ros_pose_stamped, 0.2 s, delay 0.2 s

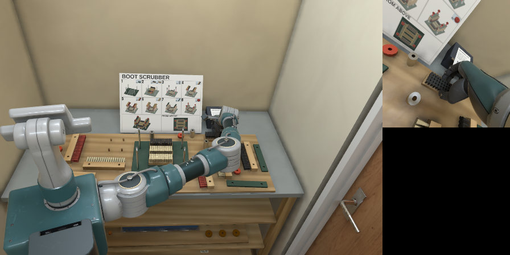R 510 -675 57, 0 0 -100, 96 -28 0, 30, tips 15 24 125, 24 69 126, 6 69 126, -10 40 66, -21 39 60. Base. Camera -437 -106 996, 70 -32 -64, -36 -93 7
pose: {position: {x: 0.5105, y: -0.6751, z: 0.0567}, orientation: {x: -0.799, y: -0.601, z: -0.002, w: 0.001}}
gripper: {position: 0.0305}
thumb: {thumb_x: 0.0150, thumb_y: 0.0237, thumb_z: 0.1246}
index: {index_x: 0.0243, index_y: 0.0691, index_z: 0.1256}
middle: {middle_x: 0.0063, middle_y: 0.0693, middle_z: 0.1256}
ring: {ring_x: -0.0097, ring_y: 0.0400, ring_z: 0.0662}
little: {little_x: -0.0212, little_y: 0.0393, little_z: 0.0597}
base: {forward: 0.0000, left: 0.0000, turn_left: 0.000}

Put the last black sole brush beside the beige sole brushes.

pose: {position: {x: 0.5101, y: -0.6754, z: 0.0573}, orientation: {x: -0.799, y: -0.601, z: -0.001, w: 0.001}}
gripper: {position: 0.0118}
thumb: {thumb_x: 0.0200, thumb_y: 0.0684, thumb_z: 0.1035}
index: {index_x: 0.0215, index_y: 0.0467, index_z: 0.1176}
middle: {middle_x: 0.0053, middle_y: 0.0479, middle_z: 0.1155}
ring: {ring_x: -0.0097, ring_y: 0.0400, ring_z: 0.0632}
little: {little_x: -0.0212, little_y: 0.0393, little_z: 0.0567}
base: {forward: 0.0000, left: -0.0001, turn_left: 0.000}
